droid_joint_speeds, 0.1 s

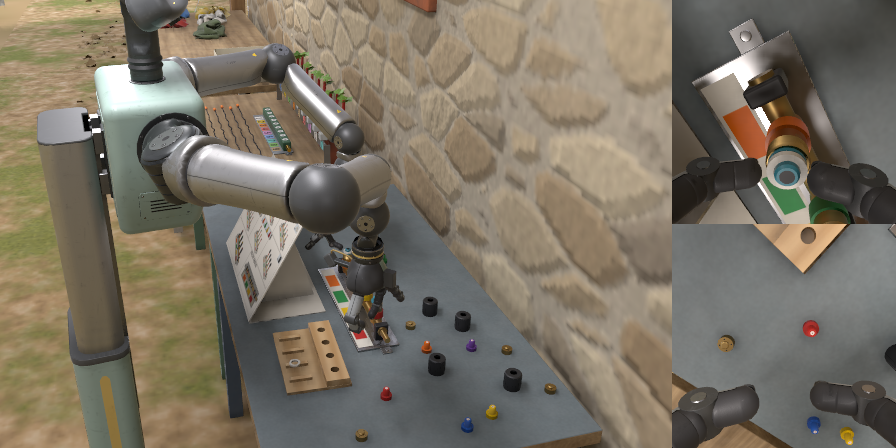R joints 114 67 -125 130 -75 -1 111, 383 -329 197, 0 -1 -100, 78 63 -1, 27, tips 0 -23 129, 23 102 129, 0 22 131, -23 103 129. L joints 94 23 -122 93 -61 2 -56, 521 137 90, -1 2 -100, 81 -58 -2, 24, tips 0 22 128, 23 -100 131, 0 -20 130, -23 -100 131. Torso joints 863. Base. Camera -68 -1409 1006, 30 84 -45, 94 -34 0

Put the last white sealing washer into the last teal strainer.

[-0.28, -0.30, -0.04, 0.36, 0.27, -0.35, 0.12, 0.78, 0.000, 0.000, 0.000, 0.000, 0.000, 0.000, 0.000, 0.000, 0.000, 0.000, 0.000, 0.000, 0.35, 0.11, -0.05, 0.23, -0.07, 0.21, 0.08, 0.81, 0.000, 0.000, 0.000, 0.000, 0.000, 0.000, 0.000, 0.000, 0.000, 0.000, 0.000, 0.000, -0.023, 0.000, 0.000, 0.00]
